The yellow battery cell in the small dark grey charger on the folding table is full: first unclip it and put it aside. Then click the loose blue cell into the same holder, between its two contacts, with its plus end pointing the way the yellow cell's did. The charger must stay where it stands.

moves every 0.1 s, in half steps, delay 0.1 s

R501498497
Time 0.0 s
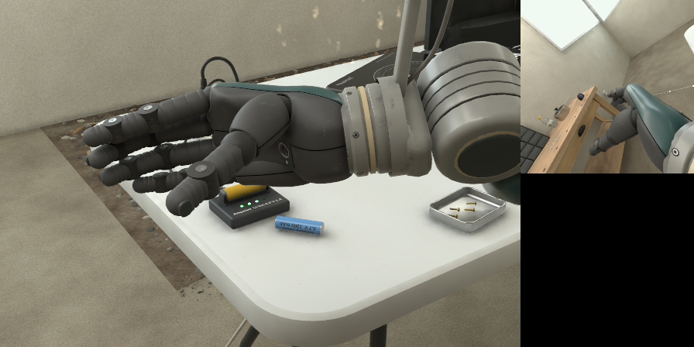C526 R480546347420515442442504581096t515488623i521606624m504606625r487607622l472604602e591592381

R501504497
R501518497e503518501
R501538497e503536501
R501550497e504548501
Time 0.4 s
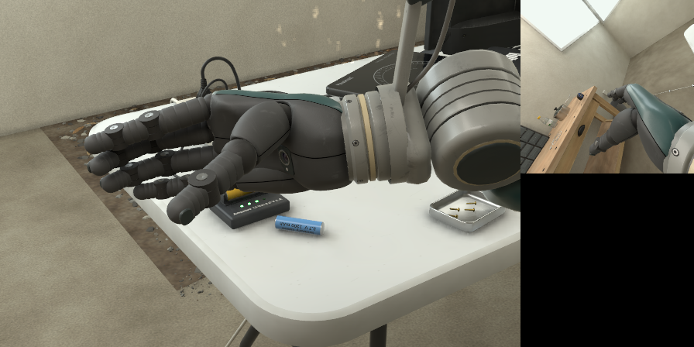C526 R480550347420515442442504581096t515488623i521606624m504606625r487607622l472604602e591595381

R501550497e506548498
R503546497e504546499
R501538497e499542503
R501524497e491534505
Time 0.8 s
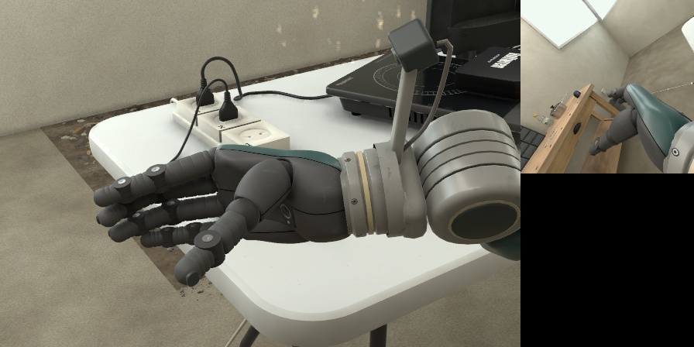C526 R480560347420515442442504581096t515488623i521606624m504606625r487607622l472604602e592605381

hold
hold
hold
hold
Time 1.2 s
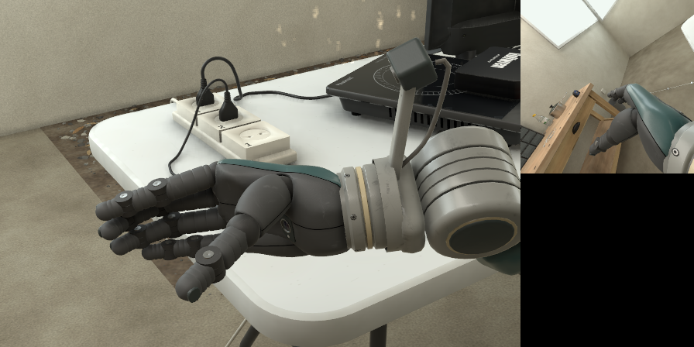C526 R480561347420515442442504581096t515488623i521606624m504606625r487607622l472604602e590607381

hold
hold
Ri499500500m500495500r500499500
Ri497500500m500471496r500482501l500495503
Ri495500500m501447477r501452490l503467506
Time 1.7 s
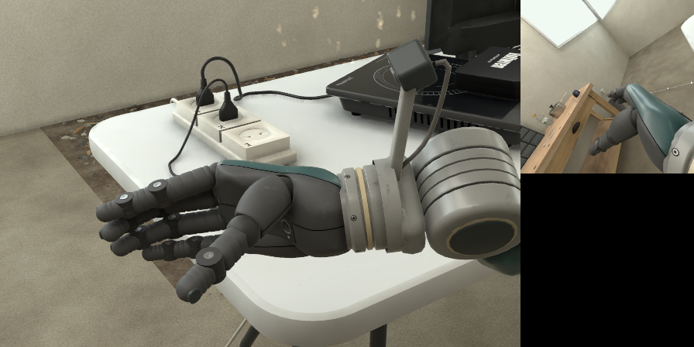C526 R480561347420515442442504581096t515488623i520606624m504596625r487601622l472603603e591607381

Rm502448460r502438461l507440489
Ri497500500m502470456r502458450l507444460
Rr501484463l502472455
Rm500499489r501498481l501495473
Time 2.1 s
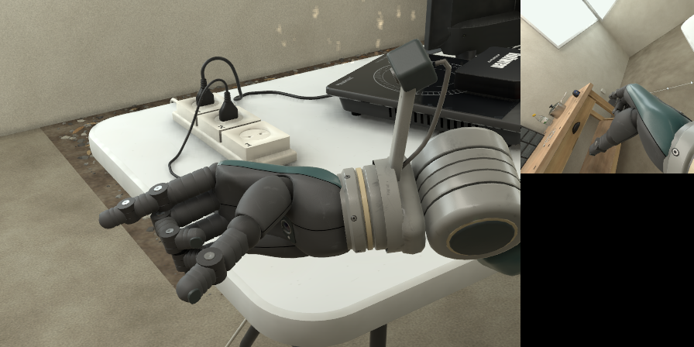C526 R480561347420515442442504581072t515488623i515605624m506544578r490541575l479538571e591607381

Rm500500497l501500492
R502500499t500502501i500494502r500500495l501501495
R504502513508500497500t500507501i500488501l500501496
R507504534516500492500t500512501i500486500
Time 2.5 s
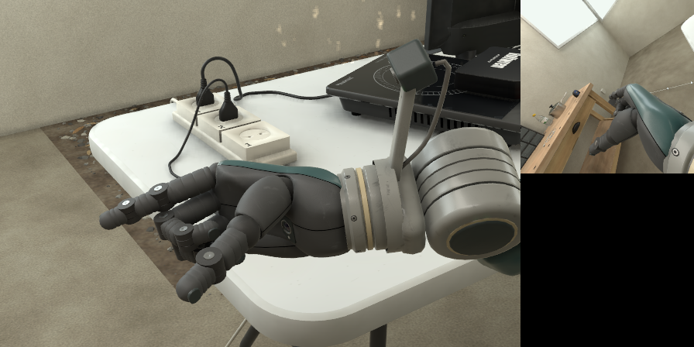C526 R480561348420516442442503581067t515490624i515598626m506544575r490540566l479539560e591606382

R511504558526502489500t500514501i500489496
R512508574531502485500i500490488e529446575
R515510584534504482500i501488484e535438579
R514510588534504482500t500501497i501490487e537436572
